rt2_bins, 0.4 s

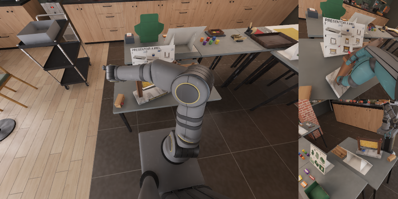R 483 222 314, 31 26 -92, 66 -75 0, 22, tips 13 15 104, 13 63 105, 6 37 62. Base. Camera 8 149 771, 54 -8 -84, -15 -99 0

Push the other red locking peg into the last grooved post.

0 123 160 63 128 126 170 185 128 128 128 128 128 128 128 128 128 128 128 128
